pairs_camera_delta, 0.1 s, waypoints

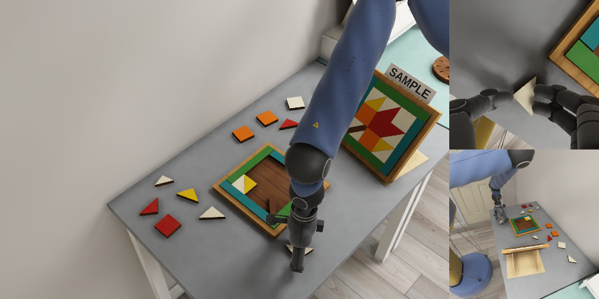R 192 268 1132, 6 67 74, 21 -73 65, 29, tips 0 -28 159, 15 24 160, -15 24 160. Base. Camera 1045, -6 -67 -74

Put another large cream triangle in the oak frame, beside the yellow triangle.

position x=-10 y=-32 z=-2 rotation rx=+0.3 ry=+4.2 rz=+4.7 grip=-15 thumb thumb_x=+0 thumb_y=+5 thumb_z=-1 index index_x=+0 index_y=-4 index_z=-1 middle middle_x=+0 middle_y=-3 middle_z=-1 | base forward=+0 left=+0 turn_left=-0.1
